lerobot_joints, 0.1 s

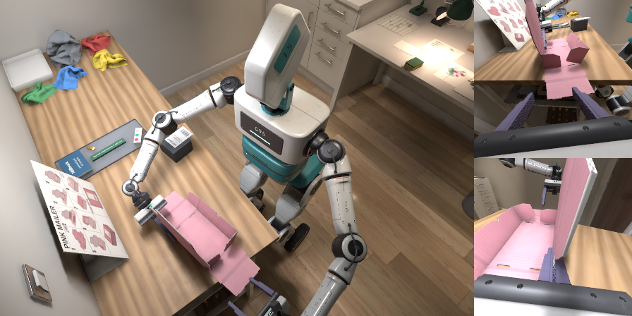R joints 73 30 -92 52 -29 64 -93, 577 -52 28, -4 88 -47, 100 2 -4, 3. L joints 61 49 -61 48 -50 88 -99, 544 284 36, 2 -85 -53, -100 -2 -1, 97. Torso joints 299. Base. Camera 701 454 1157, -41 -43 -81, -70 72 -3
{"right_j1.pos": 72.9, "right_j2.pos": 29.5, "right_j3.pos": -91.6, "right_j4.pos": 52.2, "right_j5.pos": -29.5, "right_j6.pos": 63.8, "right_j7.pos": -93.2, "right_grip.pos": 2, "left_j1.pos": 60.6, "left_j2.pos": 48.6, "left_j3.pos": -61.4, "left_j4.pos": 48.1, "left_j5.pos": -50.1, "left_j6.pos": 87.6, "left_j7.pos": -98.9, "left_grip.pos": 75, "t1.pos": 298.8, "forward.pos": 0.0, "left.pos": 0.0, "turn_left.pos": 0.0}

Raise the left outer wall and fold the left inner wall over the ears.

{"right_j1.pos": 71.4, "right_j2.pos": 27.5, "right_j3.pos": -89.8, "right_j4.pos": 46.5, "right_j5.pos": -26.7, "right_j6.pos": 68.8, "right_j7.pos": -94.2, "right_grip.pos": 0, "left_j1.pos": 54.4, "left_j2.pos": 60.8, "left_j3.pos": -62.1, "left_j4.pos": 65.2, "left_j5.pos": -46.7, "left_j6.pos": 81.9, "left_j7.pos": -97.3, "left_grip.pos": 75, "t1.pos": 299.1, "forward.pos": 0.0, "left.pos": 0.0, "turn_left.pos": 0.0}
